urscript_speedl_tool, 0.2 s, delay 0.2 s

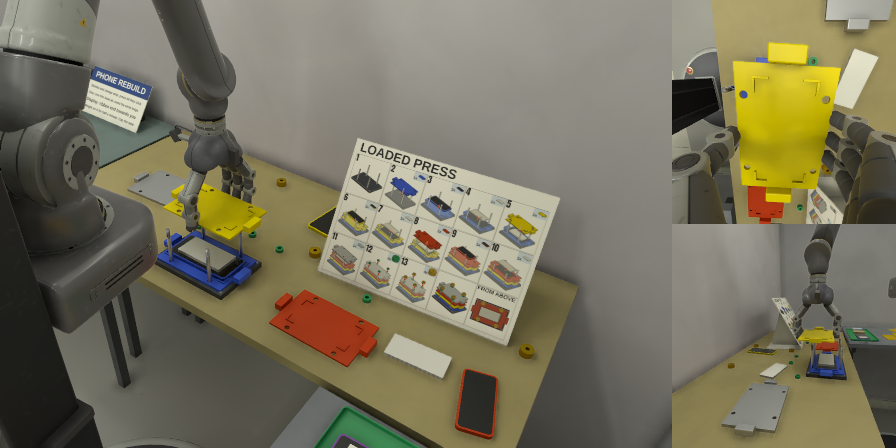R -208 655 953, 0 100 0, 53 0 85, 113, tips 0 -71 177, 30 65 178, 0 65 178, -30 65 178. Base. Camera 794, 4 58 81, 100 -7 0

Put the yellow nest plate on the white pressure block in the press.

speedl(in_tool([-0.001, -0.091, 0.022, 0.06, -0.02, 0.00]), a=5)
rq_move(91)
set_thumb([0.000, 0.000, 0.000])
set_index([0.000, 0.000, 0.000])
set_middle([0.000, 0.000, 0.000])
set_ring([0.000, 0.000, 0.000])
set_base([0.000, 0.000, 0.00])
